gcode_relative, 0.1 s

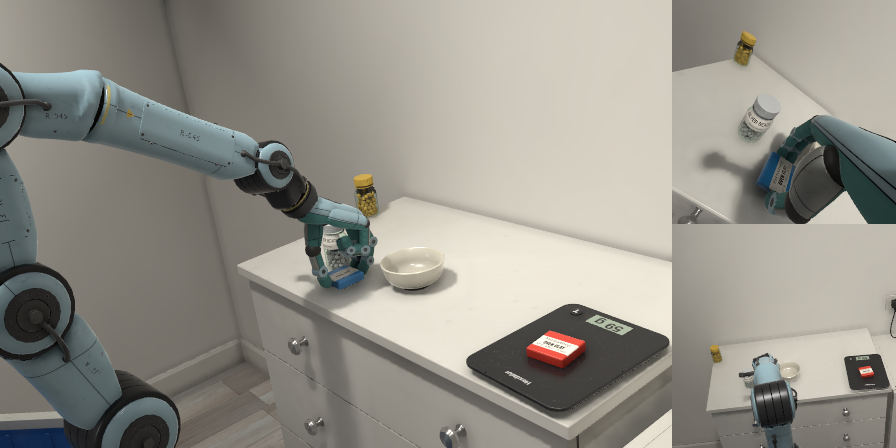R 523 352 30, 0 0 -100, 71 71 0, 51, tips 18 21 148, 28 90 149, 8 90 149, -11 48 76, -25 46 68. Camera 776 -817 552, -20 92 -34, 98 15 -16

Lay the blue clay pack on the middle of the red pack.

G91 G1 X6.2 Y-6.2 Z18.2 A0.0 B0.0 C0.2 S36.0
M100 (thumb) -0.6 1.2 0.6
M100 (index) 0.3 -1.4 0.3
M100 (middle) 0.0 -1.1 0.3
M100 (ring) 0.0 0.0 -1.2
M100 (little) 0.2 0.5 -1.3
